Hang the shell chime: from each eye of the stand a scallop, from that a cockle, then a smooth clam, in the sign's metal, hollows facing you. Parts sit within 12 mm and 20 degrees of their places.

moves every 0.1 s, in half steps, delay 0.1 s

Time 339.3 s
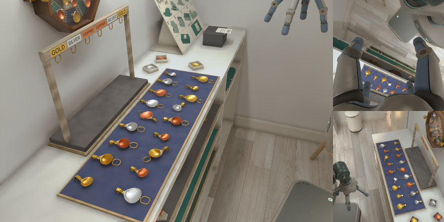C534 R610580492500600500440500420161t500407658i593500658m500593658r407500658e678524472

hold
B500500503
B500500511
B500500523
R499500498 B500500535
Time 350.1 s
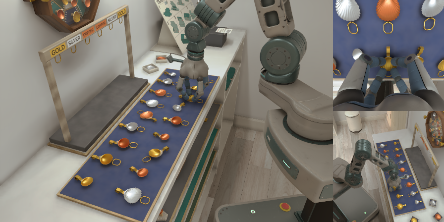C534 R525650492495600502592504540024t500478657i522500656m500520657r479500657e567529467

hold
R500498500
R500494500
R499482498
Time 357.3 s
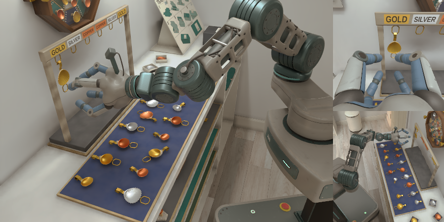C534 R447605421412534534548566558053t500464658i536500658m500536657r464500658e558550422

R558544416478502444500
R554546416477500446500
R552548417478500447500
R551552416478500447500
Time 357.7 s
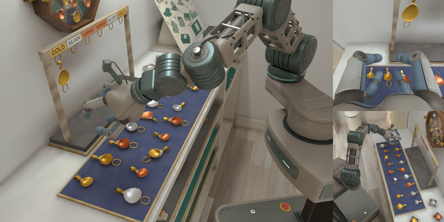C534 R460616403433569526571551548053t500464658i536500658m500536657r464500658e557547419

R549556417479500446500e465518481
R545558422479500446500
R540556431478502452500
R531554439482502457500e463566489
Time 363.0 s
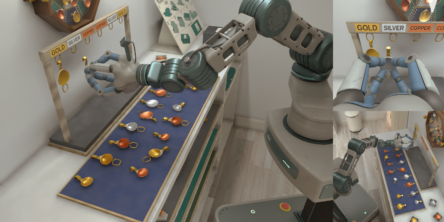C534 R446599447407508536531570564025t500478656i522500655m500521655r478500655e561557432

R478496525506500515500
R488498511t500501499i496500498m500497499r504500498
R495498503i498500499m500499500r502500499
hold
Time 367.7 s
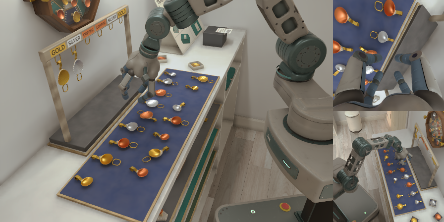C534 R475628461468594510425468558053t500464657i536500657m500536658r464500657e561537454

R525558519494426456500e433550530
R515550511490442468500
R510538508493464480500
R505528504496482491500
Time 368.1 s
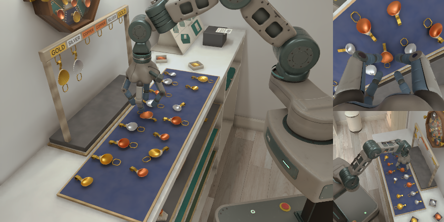C534 R481640465499600498400499509053t500464657i536500657m500536658r464500657e548546460

R500516500498494497500
hold
R500502500500500500500
hold
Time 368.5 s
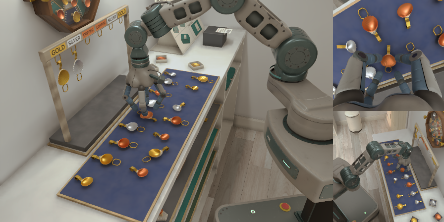C534 R482644465504600496400504501053t500464657i536500657m500536658r464500657e545549461

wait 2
R500508500500502500500t500505500i495500500m500495500r505500500
R500518500
R500524500500502500500t500505500m500495500
R500524500t500505500i495500500m500495500r505500500
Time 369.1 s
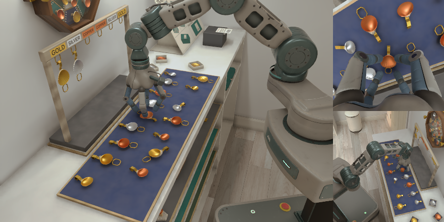C534 R482647465504600496400504502045t500468657i532500657m500532658r468500657e544550462

R500518500t500501499i498500499m500497499r502500499
R500510500t500504499i493500498m500493498r507500498
Rt500501500i498500500m500498500r502500500
Rt500504499i494500498m500494498r505500498
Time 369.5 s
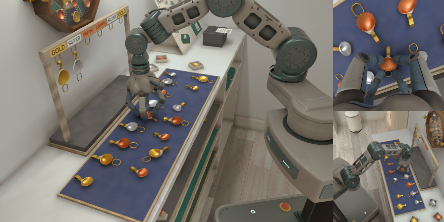C534 R482650465504600496400504502038t500471657i529500657m500528657r471500657e543551462

Rt500506498i492500497m500491497r508500497
Rt500507497i490500496m500490496r510500496
Rt500504499i494500498m500494498r506500498
Rt500501500i498500499m500499499r502500499
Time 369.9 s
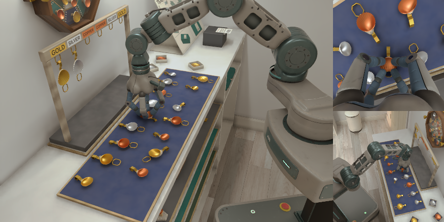C534 R482650465504600496400504502025t500477655i522500655m500521655r478500655e543551462

hold
Rr502500500
Rm500499500
hold
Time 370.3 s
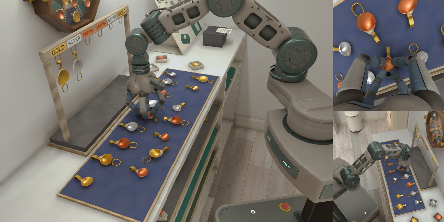C534 R482650465504600496400504502025t500477655i522500655m500521654r478500655e543551462

R500498500
R500492500
R500482500
R497468500501504502500
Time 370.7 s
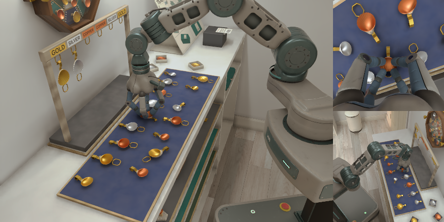C534 R482649465504600496400504502025t500477655i522500655m500521655r478500655e544551462

R494450499503516508500
R491432497507532517500i497500499m500498499r503500498
R483422497509556530500t500502499m500497499
R479422498508576543500t500503499i495500499m500496499r504500498
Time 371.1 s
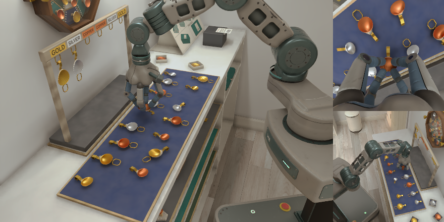C534 R481639465497600499401497514025t500477655i522500655m500521655r478500655e549545460

R476428497502584552500i494500498m500495498r505500498e579460477
R473436497496586557500e574470477
R472444498488584560500e564478477
R472448498481580564500e554486477
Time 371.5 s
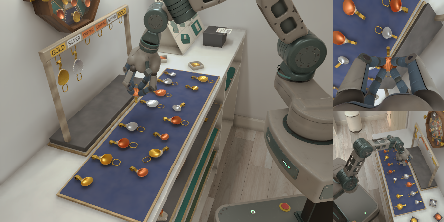C534 R475623465464593512433466566025t500477656i522500655m500521655r478500655e565536455

R472452498472576568500
R470456499466570570500
R466462500461562574500
R466464500456556577500
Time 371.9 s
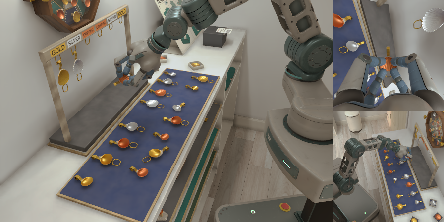C534 R467611465431567526505469595025t500477656i522500655m500521655r478500655e575534450

R466466500448550580500
R462470502444542581500e479542473
R459474504442532582500e472558473
R460476506441524580500
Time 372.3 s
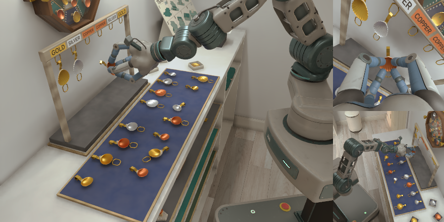C534 R459604465413538533541514590025t500477656i522500655m500521655r478500655e573539446

R463482506450516569500
R467490506462508554500
R476496507475502534500
R483498507487500519500
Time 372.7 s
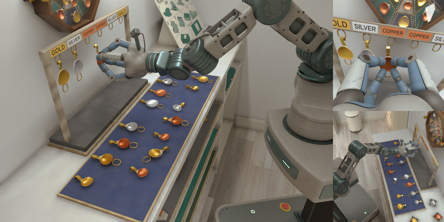C534 R452598466407506536531564570025t500477656i522500655m500521655r478500655e566552442

hold
R496502501
R498500501500502500500
hold
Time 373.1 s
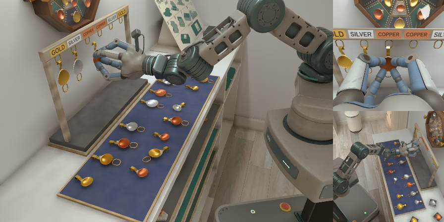C534 R449598467407500536526570566025t500477656i522500655m500521655r478500655e564555442

hold
hold
R492494506501498502500
R485488510
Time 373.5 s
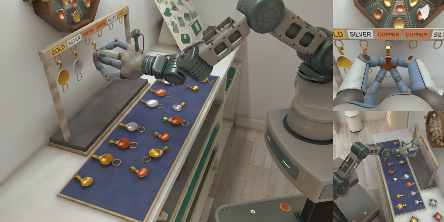C534 R449598467407500537526571566025t500477656i522500655m500521655r478500655e563556441

R484488511498498501500
R483494507
R483500507
R485504506
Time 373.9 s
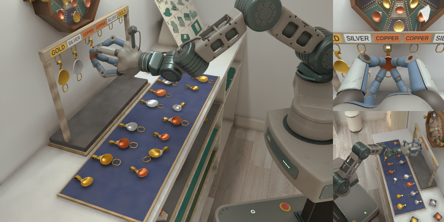C534 R446596469407499536525571566025t500477656i522500655m500521655r478500655e562555444

R492508503
R498510501
R500512500
R500514500
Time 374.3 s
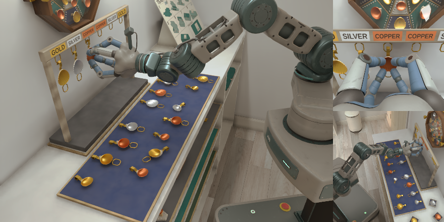C534 R444597470407500536525571566025t500477656i522500655m500521655r478500655e560557444

hold
hold
hold
hold
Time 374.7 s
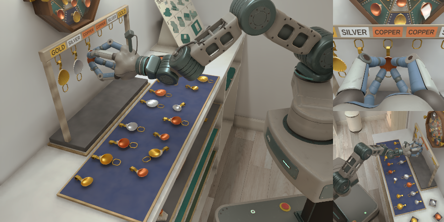C534 R444599470407499536525571566025t500477656i522500655m500521655r478500655e559558444

Rt500501500i497500499m500498499r502500499
Rt500497501i502500501m500504501r497500501
Rt500495502i506500502m500508502r494500502
Rt500494502i507500503m500508503r493500503
Ri505500502m500506502r495500502
Rt500499500
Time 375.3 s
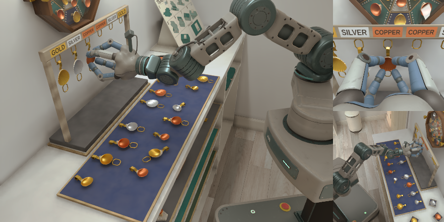C534 R444599470407500536525571566034t500473657i526500657m500526656r474500657e559558444

Ri501500500m500501500
R506500498t500493500i508500500m500508500r492500500
R515500494
R531504495497500492500
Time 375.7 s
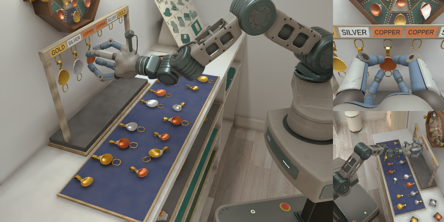C534 R445599469407500536525571566044t500468657i531500658m500531657r469500658e560557444

R546510502491500477500
R561518518485500461500m500501500
R573532534478500447500
R578544548475500440500
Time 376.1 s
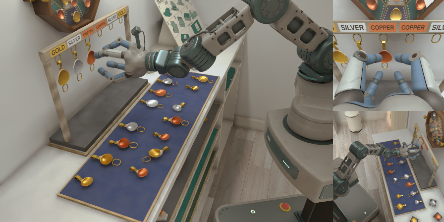C534 R453602470408515535535570562053t500464658i536500658m500536657r464500658e568548445

R578548555475500437500
R574552558474500435500e539474546
R571556560473500436500
R571558563474498438500
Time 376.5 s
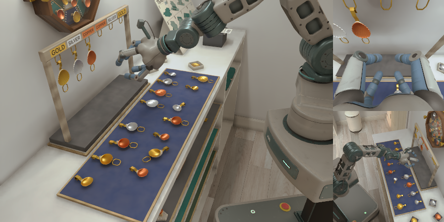C534 R470613482425559530565557550053t500464658i536500658m500536657r464500658e580537455

R566562563474498438500
R561568562475500437500
R558572562475500437500
R549574553477500443500
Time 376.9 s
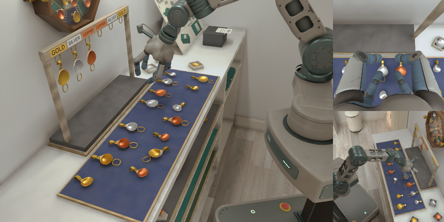C534 R485627495459590516585531543053t500464658i536500658m500536657r464500658e575539466

R536566541482500457500
R522552524488502469500
R511536512495502482500
R503522505497500492500
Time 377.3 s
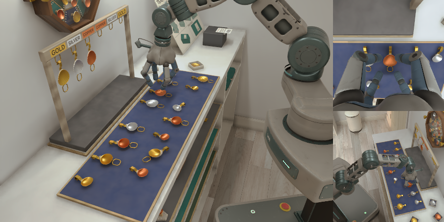C534 R494641503491600503591507540053t500464658i536500658m500536657r464500658e561547476

R502510503
R501504502
hold
hold
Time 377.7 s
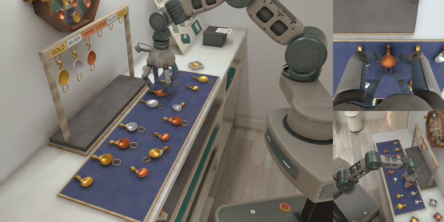C534 R495644504495600502592504540053t500464658i536500658m500536657r464500658e559549477

hold
R500508500t500505500i494500500m500495500r505500500
R502518499
R502524499t500505500i494500500m500495500r505500500e501516502
R500524500t500505500i495500500m500495500r505500500e501516502
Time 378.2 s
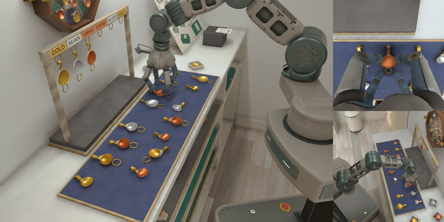C534 R495646504495600502592504540046t500468658i532500658m500533657r467500658e558550477

R501516502t500502499i496500499m500497499r503500499
R500510500t500505498i492500497m500492497r508500497
Rt500502499i497500499m500498499r502500499
Rt500504499i494500498m500495498r506500498
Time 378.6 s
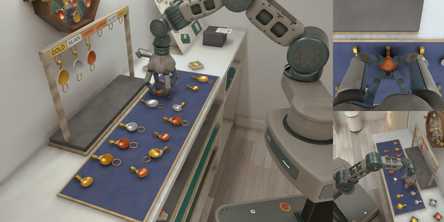C534 R495650504495600502592504540037t500472657i527500657m500528657r472500657e558552478

Rt500504499i494500498m500495498r506500498
hold
Rt500503499m500496499
Ri496500499
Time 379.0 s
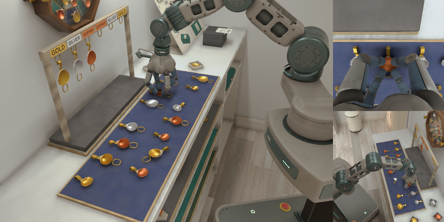C534 R495650504495600502592504540026t500477655i521500655m500522654r477500655e558552478

Rm500498500r503500499
hold
Ri496500498m500498499
Rm500497499r504500499
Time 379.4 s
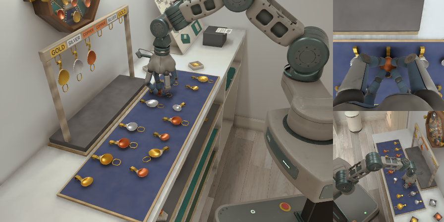C534 R495650504495600502592504540026t500477655i521500655m500522655r477500655e558552478

R500498500
R500494500502500499500t500502499r505500498
R499482498i495500498
R498468497t500503499m500496498
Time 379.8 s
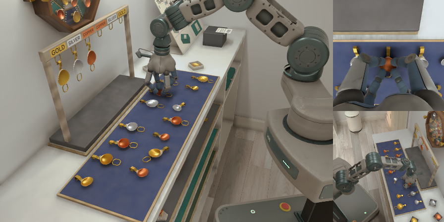C534 R495649504495600502592504540026t500477655i521500655m500521655r478500655e558552477

R493448493503500508500r505500498
R484428487507500520500
R473414475515500536500i494500497r506500497
R464408469520500550500
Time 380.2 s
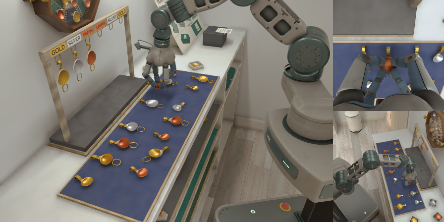C534 R493639502488599505591509540025t500477655i521500655m500521655r478500655e563546475

R458414464524500559500m500495498
R454424462524500562500e575470450
R448434461525498563500
R446438462527500564500
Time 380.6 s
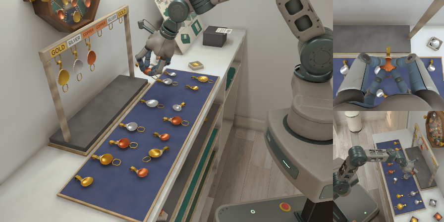C534 R482618494446581521579541545025t500477655i521500655m500521655r478500655e582536462

R444444466527500564500
R442450465526500565500
R438456470527500567500
R436462471526500565500e447556469
